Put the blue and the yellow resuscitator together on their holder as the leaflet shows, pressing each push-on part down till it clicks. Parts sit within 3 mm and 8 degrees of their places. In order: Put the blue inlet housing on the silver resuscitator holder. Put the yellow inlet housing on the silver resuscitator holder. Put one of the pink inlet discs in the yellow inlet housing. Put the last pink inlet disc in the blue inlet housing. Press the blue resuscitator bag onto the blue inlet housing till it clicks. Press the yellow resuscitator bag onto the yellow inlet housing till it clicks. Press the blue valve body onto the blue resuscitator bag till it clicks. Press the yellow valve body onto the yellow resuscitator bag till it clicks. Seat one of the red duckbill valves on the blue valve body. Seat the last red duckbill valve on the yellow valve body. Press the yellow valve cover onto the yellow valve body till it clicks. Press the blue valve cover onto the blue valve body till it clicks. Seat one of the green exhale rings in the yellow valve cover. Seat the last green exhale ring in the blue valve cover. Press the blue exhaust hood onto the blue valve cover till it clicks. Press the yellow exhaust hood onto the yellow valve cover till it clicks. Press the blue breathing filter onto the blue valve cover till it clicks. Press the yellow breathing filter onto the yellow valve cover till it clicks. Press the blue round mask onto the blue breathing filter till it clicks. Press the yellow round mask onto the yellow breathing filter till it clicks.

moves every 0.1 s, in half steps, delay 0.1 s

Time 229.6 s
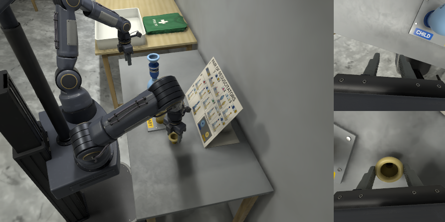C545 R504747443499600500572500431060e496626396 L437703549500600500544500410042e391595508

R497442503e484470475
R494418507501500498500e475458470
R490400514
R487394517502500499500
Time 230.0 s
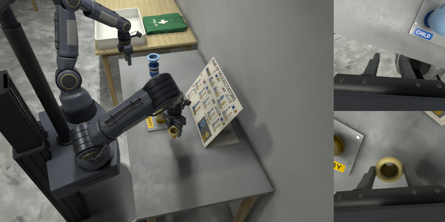C545 R503733445501600500572500431060e492620391 L437703549500600500544500410042e391595508

R485390525502500499500
R484392529503500497500
R483392533503500497500
R483392531505500497500
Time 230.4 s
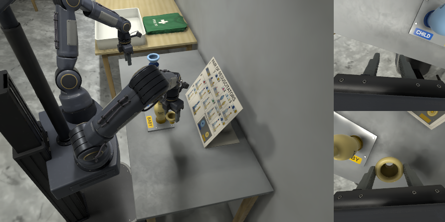C545 R500711450503600502572500431060e483610386 L437703549500600500544500410042e391595508

R481392530505500497500
R480394534505500495500
R476398541e475482501
R475406547503500497500e484490512
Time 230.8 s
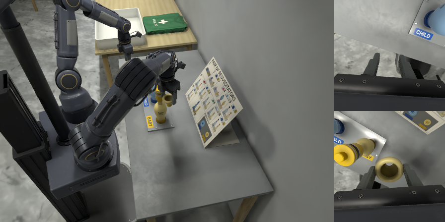C545 R496689457505600506572500431060e475602383 L437703549500600500544500410042e391595508

R470420556503500497500
R464436563503500497500
R463464560
R466486557502500499500
